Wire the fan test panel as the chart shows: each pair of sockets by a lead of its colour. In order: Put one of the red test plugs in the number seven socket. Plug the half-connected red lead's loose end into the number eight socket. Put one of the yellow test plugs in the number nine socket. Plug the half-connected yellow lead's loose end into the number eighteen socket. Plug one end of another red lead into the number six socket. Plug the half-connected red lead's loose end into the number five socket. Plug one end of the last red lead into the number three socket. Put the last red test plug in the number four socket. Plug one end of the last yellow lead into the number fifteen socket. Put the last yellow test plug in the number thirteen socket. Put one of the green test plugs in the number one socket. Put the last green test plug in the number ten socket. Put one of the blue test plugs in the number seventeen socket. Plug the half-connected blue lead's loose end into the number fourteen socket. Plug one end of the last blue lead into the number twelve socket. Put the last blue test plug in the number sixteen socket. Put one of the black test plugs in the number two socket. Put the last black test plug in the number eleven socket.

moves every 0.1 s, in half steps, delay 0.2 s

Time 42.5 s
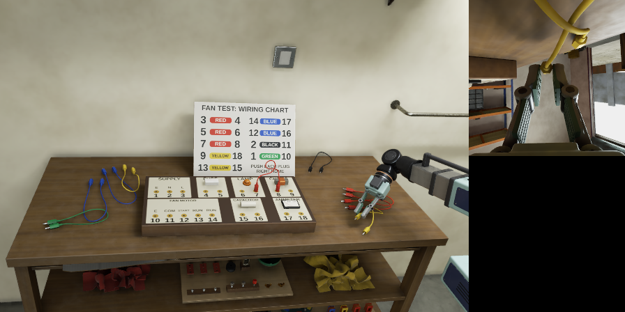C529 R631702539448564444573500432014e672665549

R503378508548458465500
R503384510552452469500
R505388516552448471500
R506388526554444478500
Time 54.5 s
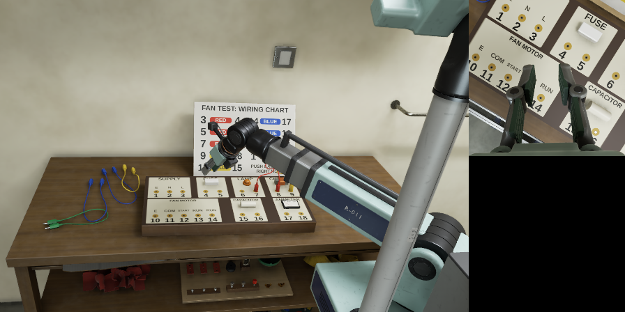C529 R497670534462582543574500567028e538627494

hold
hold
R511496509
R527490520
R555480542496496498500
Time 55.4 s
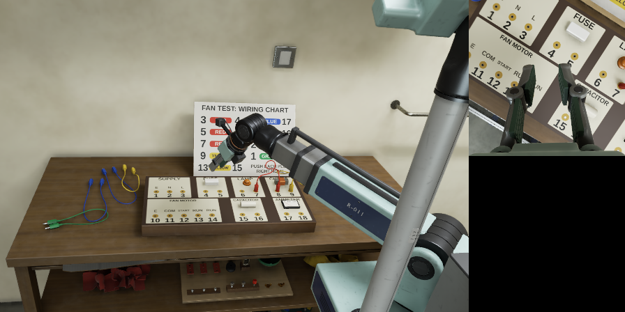C529 R502668537462582542573500568028e545624499

R610464590467468460500
R606468587467464456500
R606474587467464452500
R606482587469462450500
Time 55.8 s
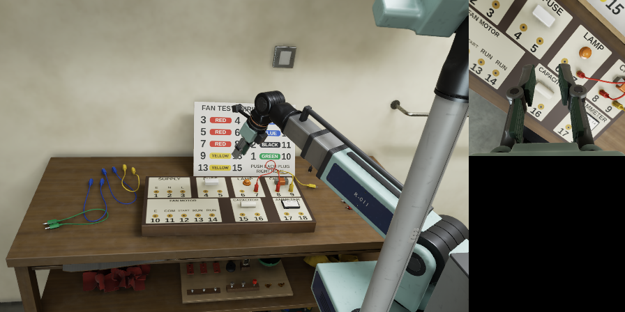C529 R522661553472593524563499578028e554614520

R606492589471462448500
R602512587474462446500
R601532583478462444500
R593556577480462442500
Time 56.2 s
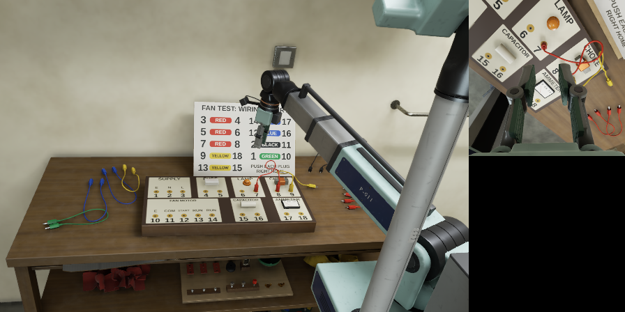C529 R540657567495600503545499589028e556607545

R585574572484462441500
R576588565486464437500
R570598559488468435500
R568606555492474435500
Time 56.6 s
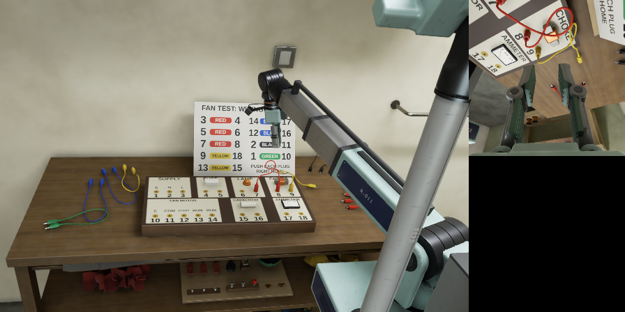C529 R556665580526596494525500597028e553615563

R571612553494478439500
R573612547497486450500
R574608539499492462500
R562586524500496478500
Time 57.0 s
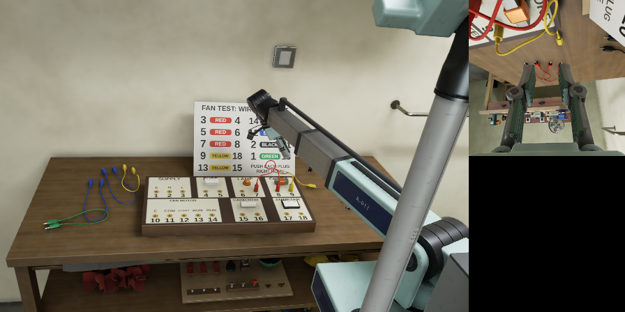C529 R568681590558581495509500600028e547636571

R547560511499498488500
R528532504
hold
hold
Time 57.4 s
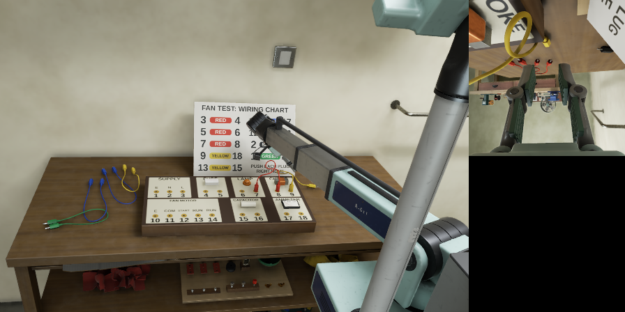C529 R578696595571570496505500600028e550655575

hold
hold
R506504498502500500495
R512510497502498502500
R528522494502494506500
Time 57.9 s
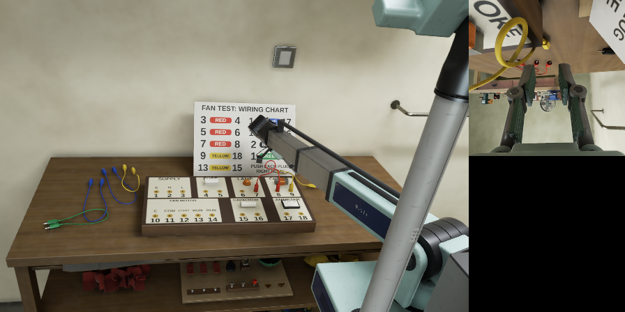C529 R580698595572570496505500600028e551657575

R541532493499488512500
R555542490499482516500
R561550490499478518500
R561554492501482514500
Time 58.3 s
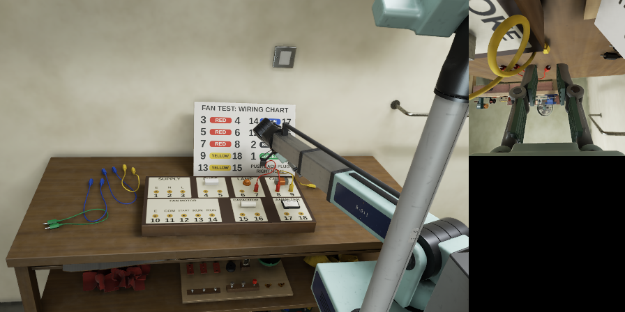C529 R585702594569572499501500600023e555658573

R550554495
R536544498500496504500
R524532500500498502500
hold
